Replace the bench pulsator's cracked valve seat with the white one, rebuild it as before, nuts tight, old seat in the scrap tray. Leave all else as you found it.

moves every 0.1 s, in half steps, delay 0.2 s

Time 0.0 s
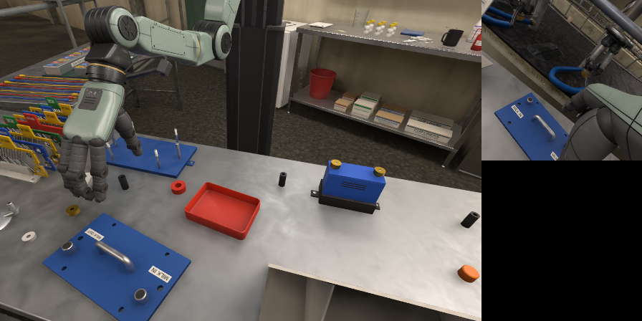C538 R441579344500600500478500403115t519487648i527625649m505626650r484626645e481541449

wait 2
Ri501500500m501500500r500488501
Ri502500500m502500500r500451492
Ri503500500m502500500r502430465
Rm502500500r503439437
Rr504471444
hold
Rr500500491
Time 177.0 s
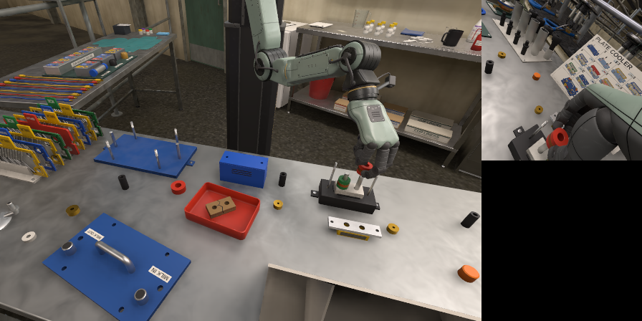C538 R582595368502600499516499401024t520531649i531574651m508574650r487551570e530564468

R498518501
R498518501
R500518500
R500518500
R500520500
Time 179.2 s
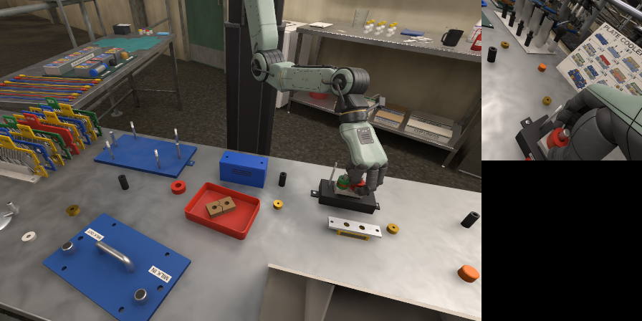C538 R582609368504600500516499401027t519529649i531576650m508575650r487550572e527565471

Rt501491500i500512500m500512500r500499505
Rt501492499i500511499m500511500r500499506
Rt500496499m500507500
Rt500499500i500503500m500504500
Rt500501500r500500501
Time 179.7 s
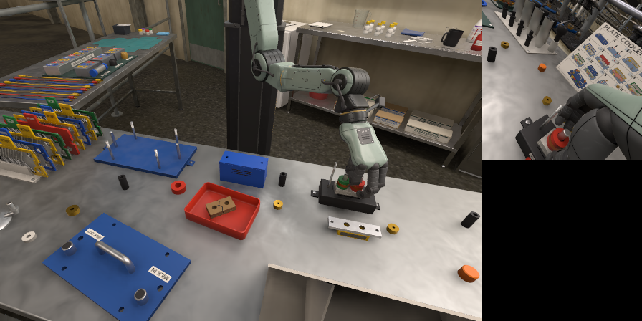C538 R582609368504600500516499401051t520520649i531590650m508589650r487549578e527565471

Rr500500501
Rt500501500
hold
R500490500
R500472500
R500458500
R500450500
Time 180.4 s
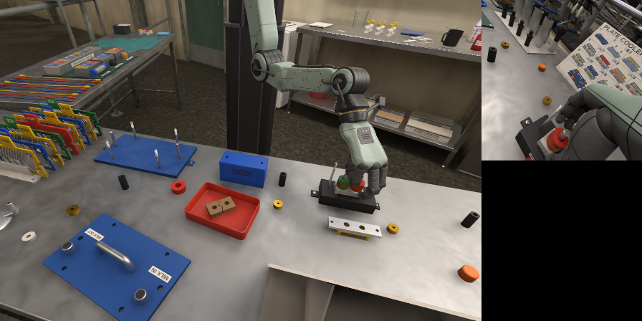C538 R582608368504600499516499401052t519520649i531592650m508592650r487548580e528565471

R498454491500504500500
R493462477501510502500
R486480459501518502500
R479500441500526503500
R476520434501532504500
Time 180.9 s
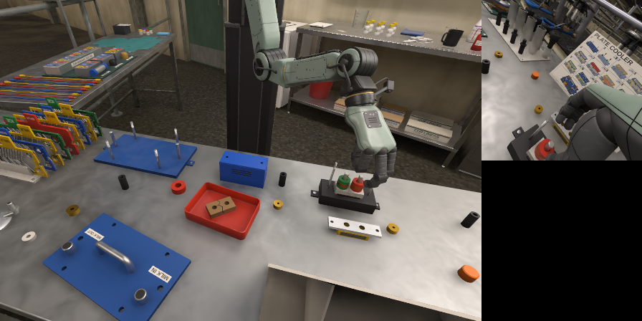C538 R581596365504600499511499401052t519520649i531592650m508592650r487548580e530562466

R475534433501532504500
R477546436500530503500
R478556440500528503500
R483558455500522503500
R489554475498512501500
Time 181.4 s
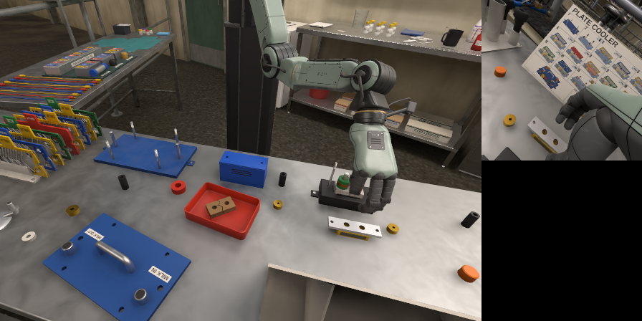C538 R574606345501600501480501402052t519520649i531592650m508592650r487549580e536554452

R496540493
R500518500
hold
hold
R500502500
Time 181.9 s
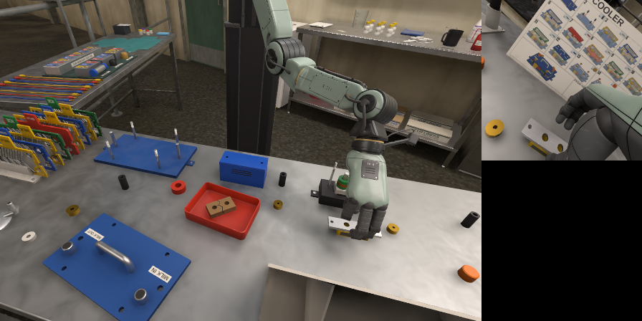C538 R573615342500600500475500403052t519520649i531592650m508592650r487549580e537552449

R500506500t500503500i500496500m500497500
R499514498t500505500i500494500m500495500
R499518498i500494500
R499520498500498500500t500504500i500494500m500495500
R498518501t500503500i500494500m500495500
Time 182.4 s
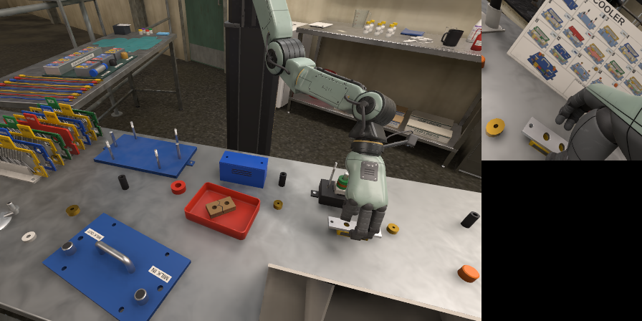C538 R573617342500600500475500403044t520524649i531587650m508588650r487549580e537551449

R500512500t500503500i500494500m500495500
R500508500t500504500i500494500m500495500
Rt500504500i500494500m500495500
Rt500504500i500494500m500495500
Rt500499500i500499500m500495500
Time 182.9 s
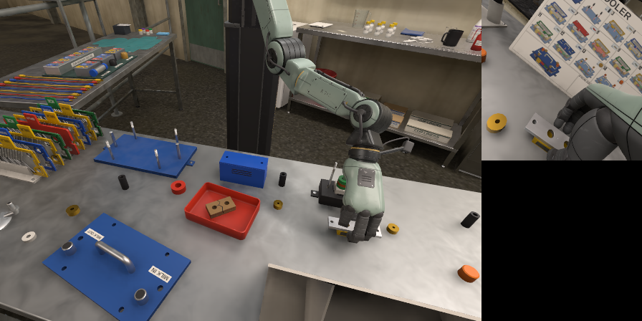C538 R572620342500600500476500403032t520528649i531579650m508581650r487549580e537551448

Rm500495500
Rt500504499i500496499m500500499
Rt501510498i499494498m500500499r500500498
Rt501513498i499493499m500499499r500500496
R500496500t501511498m500497499
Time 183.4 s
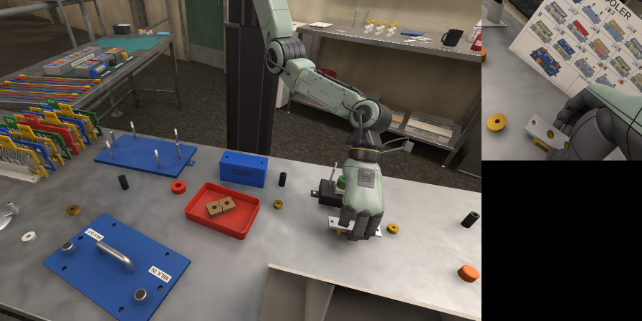C538 R572620342500600500476500403029t519528649i531576650m508577649r487549579e537551448

R500490500r500500496
R500482500i499493498m500496499r500500497
R498476501r500500497
R500476500r500501497
R500486500
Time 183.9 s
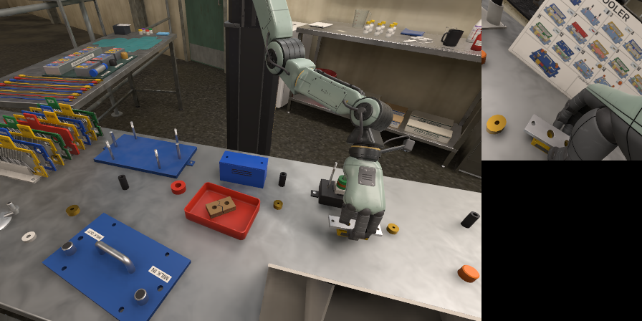C538 R572618342500600500476500403028t519530648i531576651m508577650r487549574e537552449

Rr500501497
hold
Rr500501497
R500496500
R500490500
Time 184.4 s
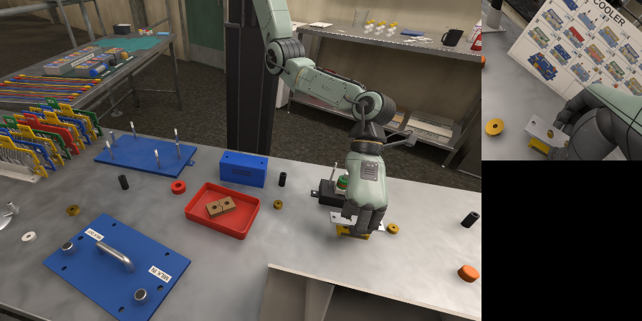C538 R572615342500600500476500403028t519530648i531576651m508577650r487550569e537552449

R500482500r500501499
R498476501
R500470506
R502464512
R505456525499502498500
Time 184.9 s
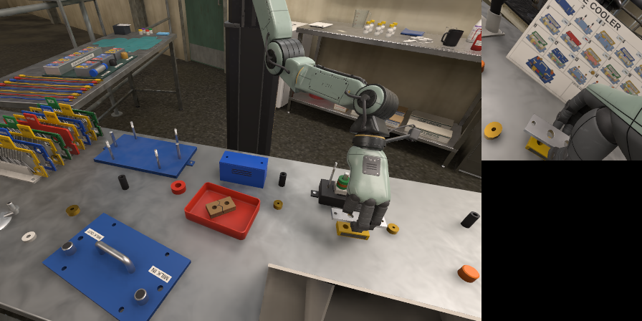C538 R572610342500600500476500403028t519530648i531576651m508577650r487551568e536552450

R508450543499504498500
R511446559499504498500
R514442569500504497500
R514446569
R512458561502502499500
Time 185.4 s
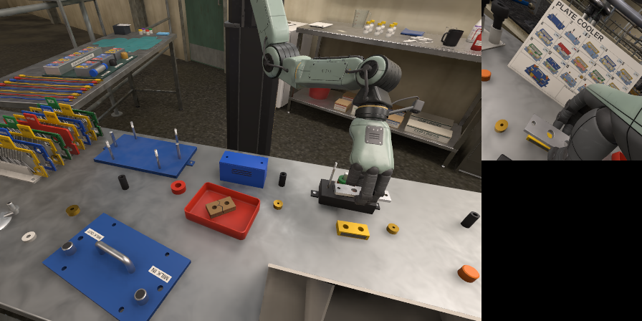C538 R575596355502600498473499404028t519530648i531576651m508577650r487551568e535558459

R508474550500504500500
R507492546500504500500
R507502536502502499500
R504504517
hold
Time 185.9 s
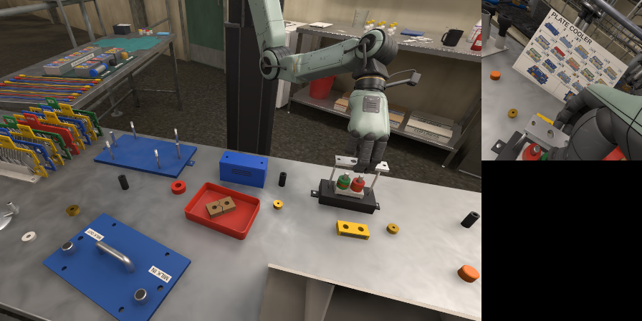C538 R577590369503600498470499404028t519530648i531576651m508577650r487551568e534562467

hold
R500500500
hold
R500504500t502509499
R500508500
R500512500503500500500
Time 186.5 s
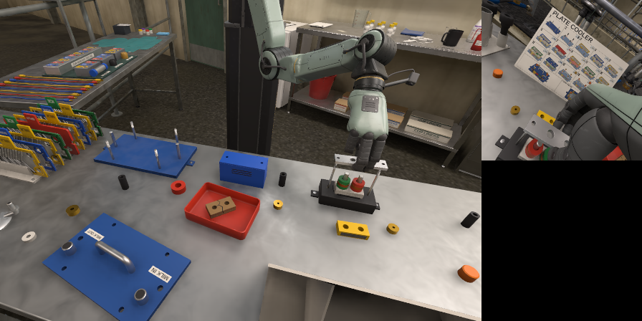C538 R577591369503600498470499404028t519530649i531576651m508577650r487551568e534562467

R500512500
R499512498
R498512501
hold
hold
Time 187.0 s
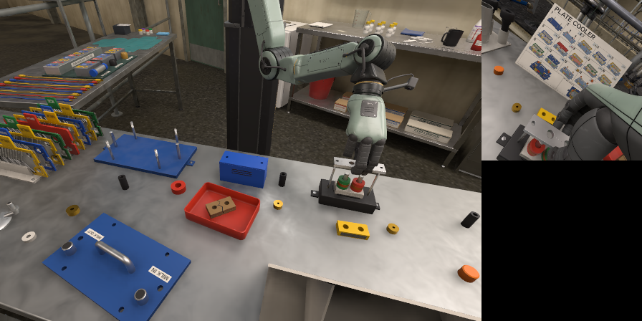C538 R577594369503600499470500404028t520529649i531575651m508577650r487551568e534562468

hold
R500516500501500502500
R500530500
R500530500501500502500
R500522500
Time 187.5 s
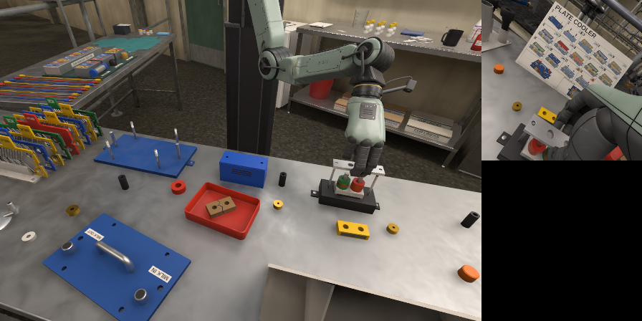C538 R577597369503600500470501404028t520529649i531575651m508577650r487551568e533563468

R500518500
R500516500
R500518500
R498520501
R500512500
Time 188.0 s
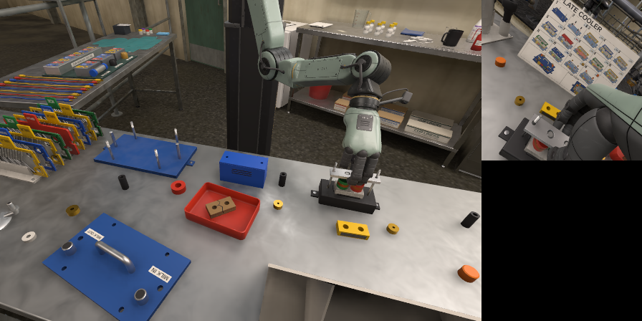C538 R577603369502600500470501404028t520529649i531575651m508577650r487551568e533563469

hold
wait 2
Rt501505499i500497499m500499499
Rt500501500i500499500m500499500
Rt500499500i500501500m500501500
hold
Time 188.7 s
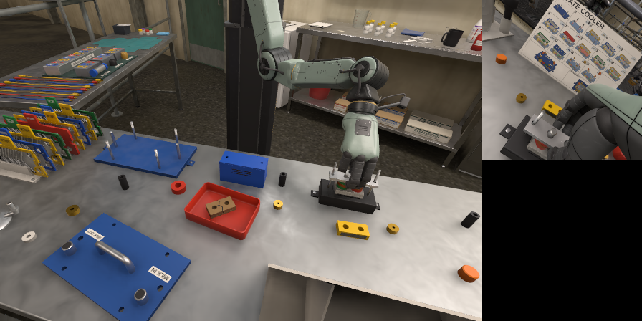C538 R577605369502600500470501404030t520528649i531577651m508577650r487551568e533563469

Rt500499500i500501500m500502500
Rt500499500i500501500
Rt500495500i500505500m500505500r500500501
Rt500493499i500511499m500508500r500498505
Rt500492499i500513499m500511500r500499506
Rt500494499i500511499m500510500r500499506
Rt500497500r500499506
Rt500500501r500499506
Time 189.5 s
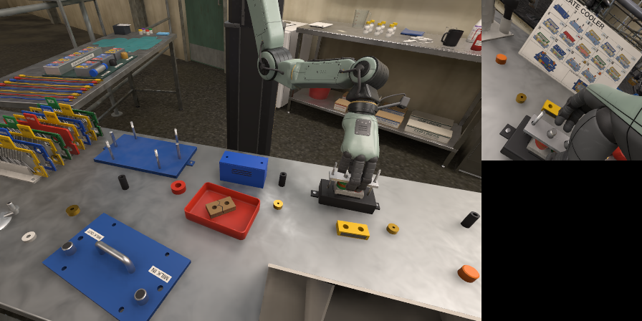C538 R577605369502600500470501404054t519518648i531591650m508591650r487550574e533563469

Rt500501500r500499504
Rr500499502
hold
Rr500500501
R499490498
R499470498
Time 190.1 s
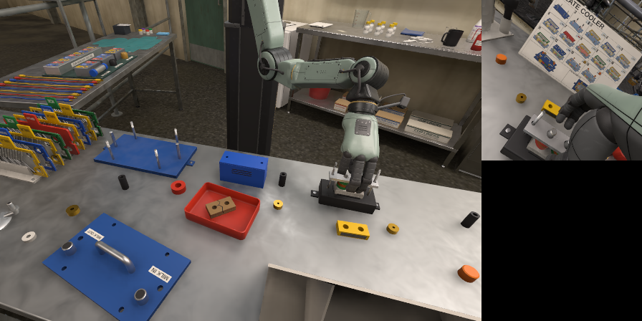C538 R577605369502600500470501404054t519519648i531593650m508593650r487548580e533563469

R497460490
R494464474
R493478454501498502500
R491494437500496503500
R488516427
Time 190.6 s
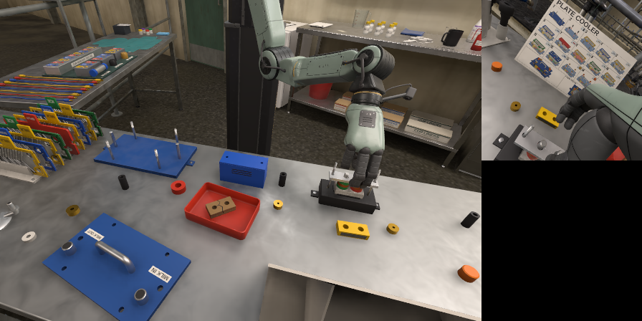C538 R576597363502600500471501404054t519519648i531593650m508593650r487549580e535561464

R487538425498496501500
R486552431
R488562442498498501500
R492564460
R497558481
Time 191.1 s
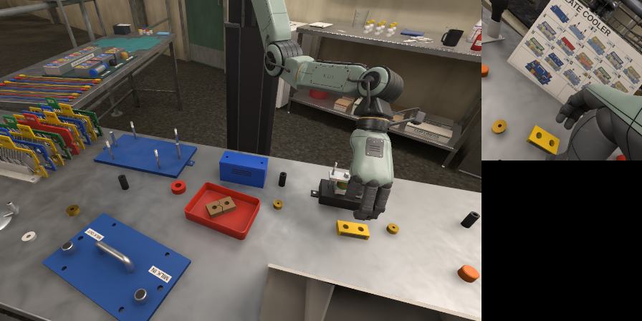C538 R573608344500600501474501404054t519519648i531593650m508593650r487549580e537553451

R499542496
R500520503
R500504503
hold
hold
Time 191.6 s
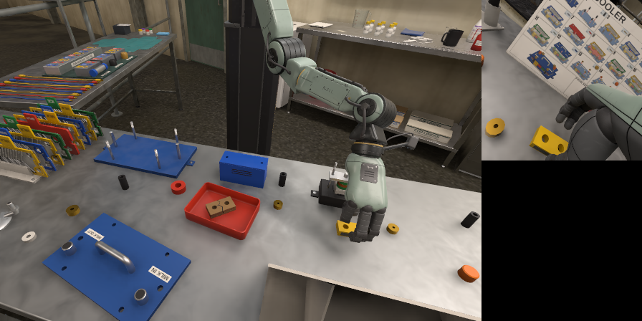C538 R573617342500600500474500403054t519519648i531593650m508593650r487549580e537551449

R500512500500494500500t500503500i500497500m500497500
R498522501500488500500t500505500i500496500m500495500
R497524503499490498500i500496500
R500520500499496498500t500504500i500496500m500495500
R500516500500498500500t500503500i500496500m500495500
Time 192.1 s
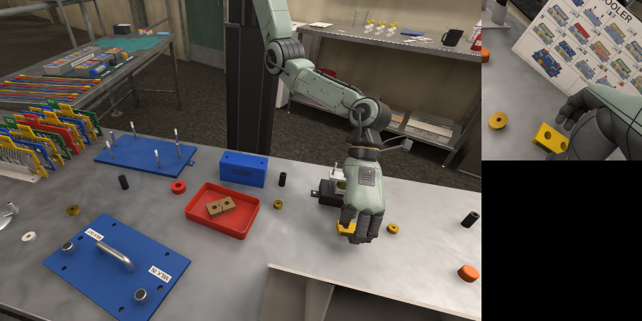C538 R572621342500600500480500402047t519523648i531589650m508588650r487549580e536552449

R502510499t500503500i500496500m500495500
Rt500503500i500496500m500495500
R500500500t500503500i500496500m500495500
Rt500503500i500496500m500495500
Rt500504500i500496500m500495500
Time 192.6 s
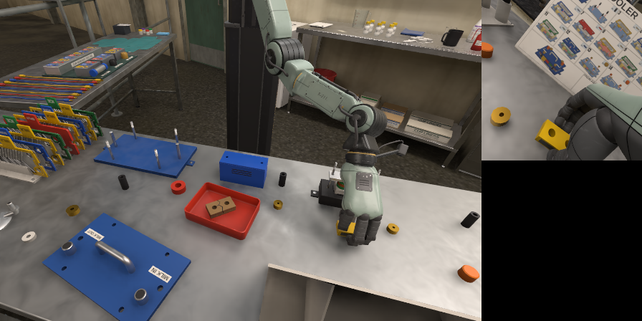C538 R572623342500600500481500402035t520528648i531582650m508580650r487549580e536552449

Rt500500501i500496500m500499500
Rt500499500i500496500m500501500
Ri500496500
Rt500504499i499500500m500498499
R500494500t500509499i499500500m500496499r500500498
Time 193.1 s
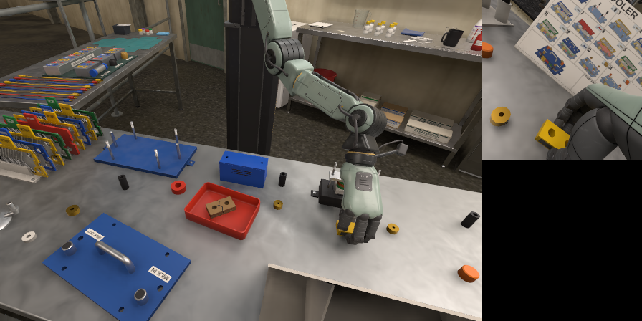C538 R572623342500600500481500402033t519527649i531578650m508579650r487549580e536552449

R500486500r500500496
R500478500t500506499i500498499
R500474500i500497499r500500496
R500482500r500500497
Rr500500497
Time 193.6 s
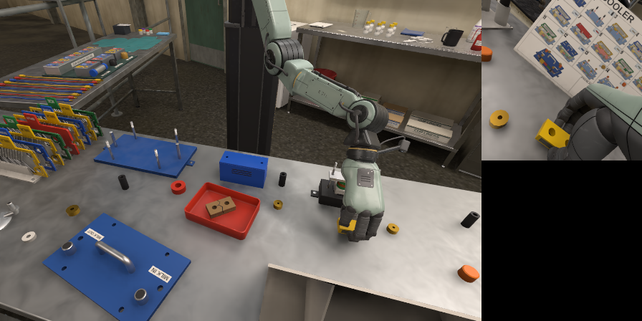C538 R572619342500600500481500402031t519529649i531579650m508579650r487549576e536552450

Rr500501497
R500500500
R500498500
R500492500
R500484500
R498474501
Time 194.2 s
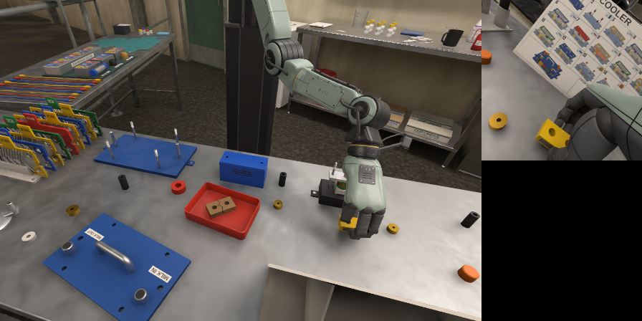C538 R573618342500600500481500402031t519529649i531579650m508579650r487550572e536552450

R500466503
R501454507
R504444520500502500500
R509442548
R515444574500504500500
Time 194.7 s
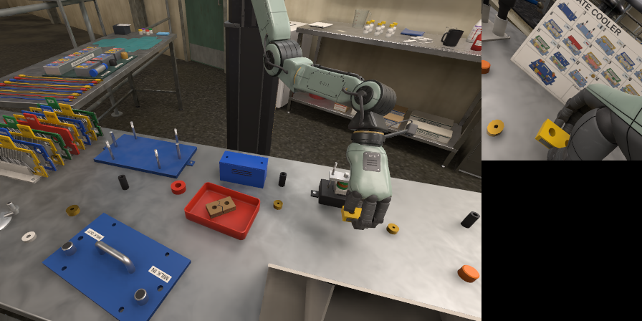C538 R573607344500600499480499402031t519529649i531579650m508579650r487550572e535554452

R517452585500506503500
R517462585500506503500
R515482574501504502500
R512498558501504502500
R507504533
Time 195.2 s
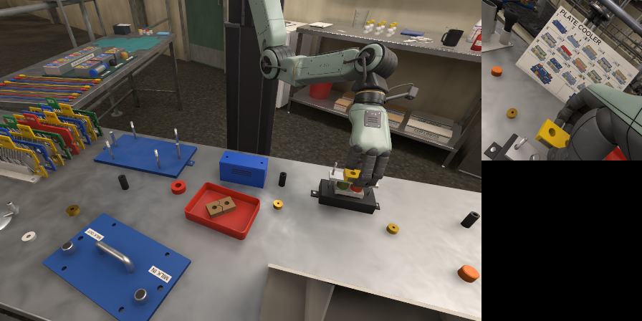C538 R577595365499600498476498403031t519529649i531579650m508579650r487550572e534562466

hold
hold
hold
R498508501502500499500
R500516503
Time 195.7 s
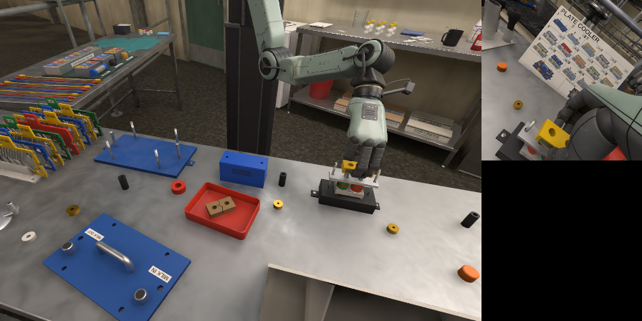C538 R578596369499600498475498403031t519529649i531579650m508578650r487550572e534563468

R498518501
R500518500
R500518500
R500518500
hold
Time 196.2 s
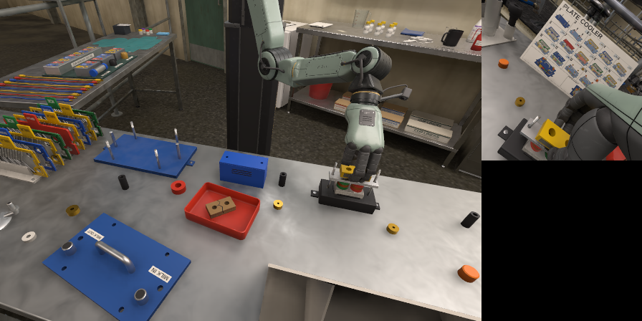C538 R578600370499600499475499403031t519529649i531579650m508578650r487550572e533563469

R500502500
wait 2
Rt500504500i500498500
Rt500501500i500499500m500499500
Rt500499500i500501500m500501500
hold
Rt500499500i500501500m500501500
Rt500499500i500502500m500501500
Rt500497500i500503500m500503500
Rt500494500i500508500m500509500r500499502
Rt500491500i500510500m500512500r500499505
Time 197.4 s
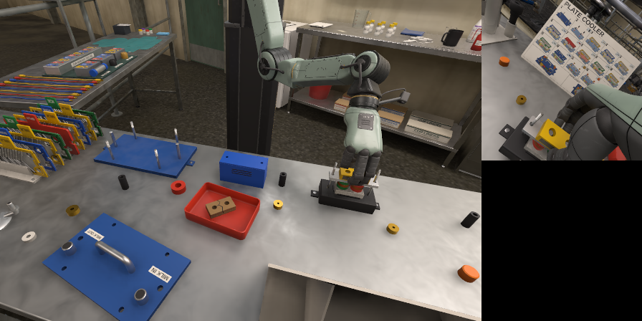C538 R578602370499600499475499403034t519527649i531581650m508580650r487550572e533563470

Rt500490500i500512500m500513500r500499506
Rt500489500i500512500m500512500r500500505
Rt500489500i500512500m500511500r500500503
Rt500491500i500510500m500509500r500500502
hold
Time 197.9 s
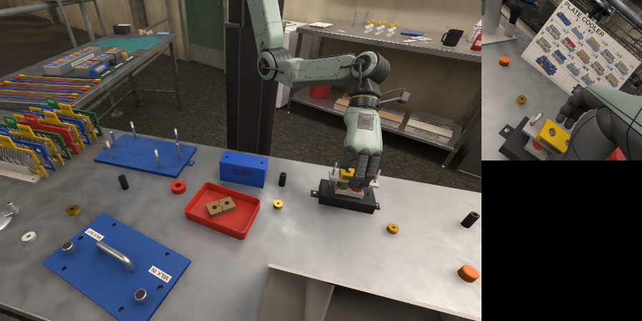C538 R578602370499600499475499403064t519514649i531597650m509597650r487549578e533563470

Rt500498500
hold
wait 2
R496500501
R480498507
R458498515
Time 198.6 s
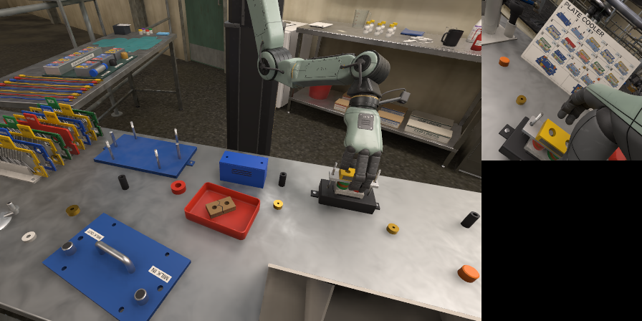C538 R577602370499600499475499403078t519507649i531604650m509604650r487548579e533564470

R433500523
R415502527
R407502529
R407502529
R408502530
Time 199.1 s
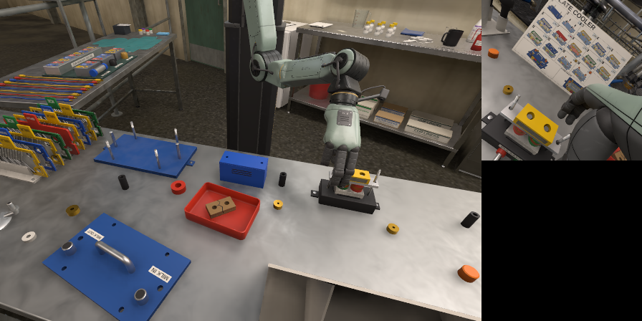C538 R558602375500600498475498403078t519507649i531605650m509604650r487548579e522569479

R408502530
R408502530503502500500
R407504529
R407504529
R408502530
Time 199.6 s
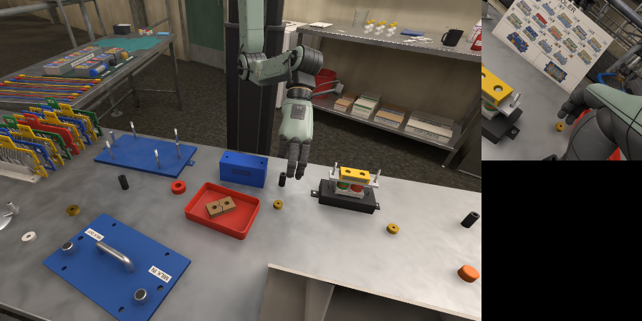C538 R535602383500600499474500403078t519507649i531605650m509604650r487548579e512572492

R409502529
R413502527
R427502522
R447502518
R474500509
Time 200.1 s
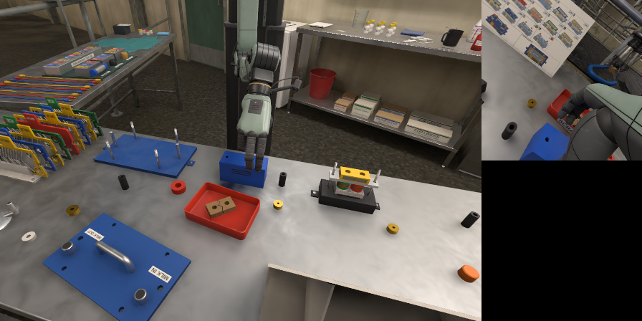C538 R511603390500600500474500403078t519507649i531605650m509604650r487548579e509573503

hold
R500500500
hold
R500504500t501501500i500498500m500498500
R500518500t501504500i500495500m500495500
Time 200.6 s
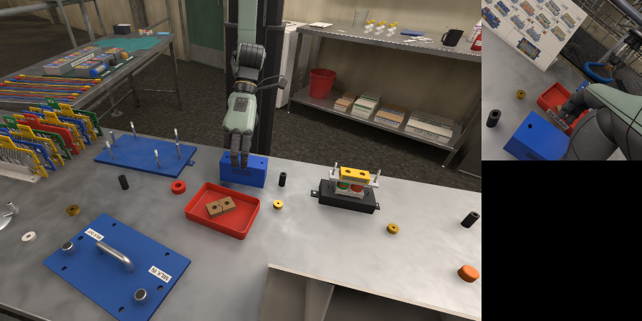C538 R505603392500600500474500403078t519507649i531605650m509604650r487548579e509573504

R499532498t500505500
R499536498i500495500m500495500
R500532500t500504500i500495500m500495500
R500524500t500504500i500495500m500495500
R500516500t500504500i500495500m500495500
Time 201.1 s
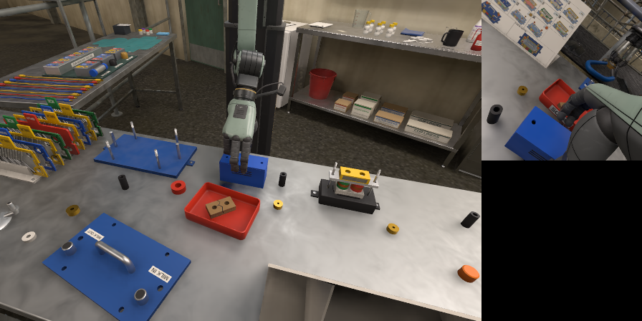C538 R505610392500600500474500403067t519512649i531598650m509598650r487548579e509573506

Rt500504500i500495500m500494500
Rt500504500i500495500m500494500
Rt500504500i500495500m500494500
Rt500499500i500495500m500499500
Rt500502500i500499500m500498499
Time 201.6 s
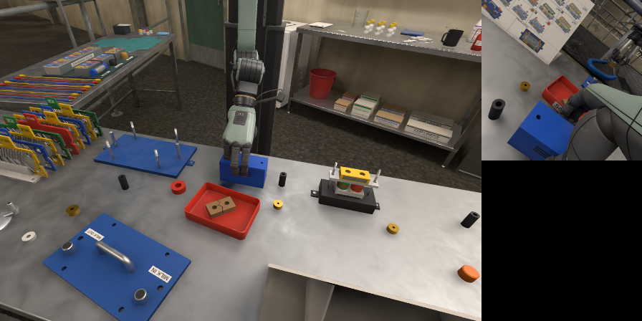C538 R505612392500600500474500403055t519516649i531591650m509590650r487548579e509573507

Rt500507500i500499500m500497499r500500498
R500500500502500499500t501512499i499498500m499495499r500500496
Rt501512498i499496499
R500494500500500500500t501512498i499494499m500493498r500500496
R500486500r500500497
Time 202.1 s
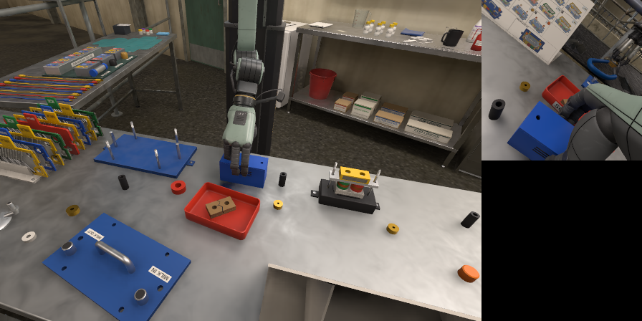C538 R505612392500600500474500403054t520517649i530590650m508590650r487549576e509573506

R502478499t500511499r500500497
R502474499r500501497
R500482500
R500492500r500501497
hold
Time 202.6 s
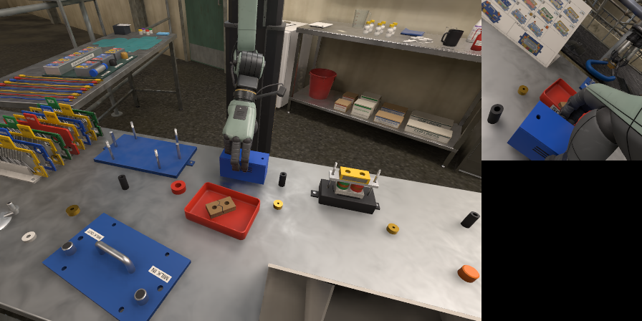C538 R505608392500600500474500403053t520517649i530590650m509589650r487549571e509573505

Rr500501497
R500498500
R500492500
R500482500r499501499
R498474501
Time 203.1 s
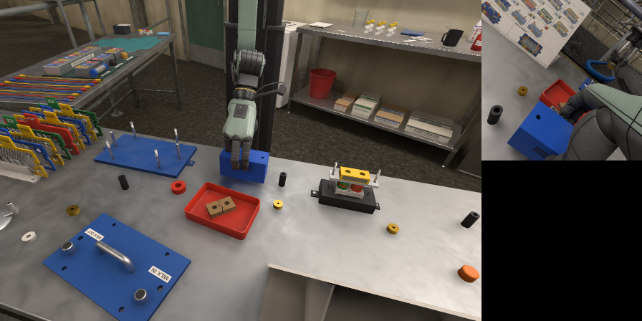C538 R505606392500600500474500403053t520517649i530590650m509589650r487551568e509573505

R500466500
R509454498
R522446492
R550446482
R577450474
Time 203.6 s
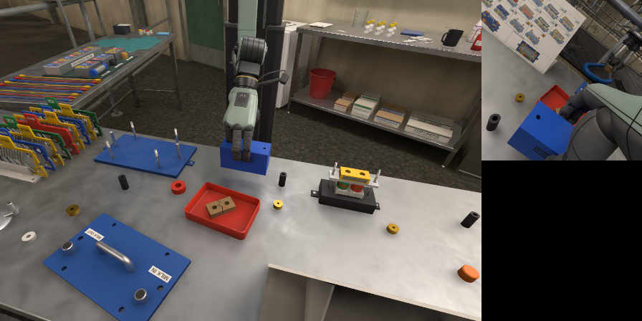C538 R508596391500600500474500403053t520517649i530590650m509589650r486551567e509572501

R592454470
R596458469
R596460469
R596460469
R599464469
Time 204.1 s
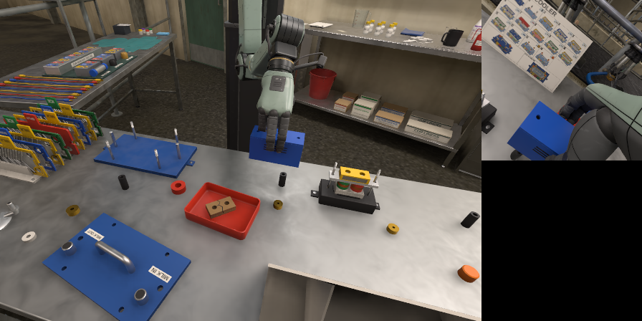C538 R532584383500600500474500403053t520517649i530590650m509589650r486551567e514570485

R599468469499498498500
R601476467
R601486467
R602490466
R596494469
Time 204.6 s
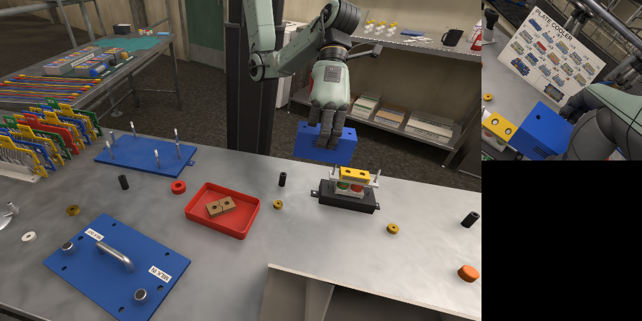C538 R560577375500600500474500403053t520517649i530590650m509589650r486551567e528565469

R574506477
R548518486
R522514495497500497500
hold
R497498500
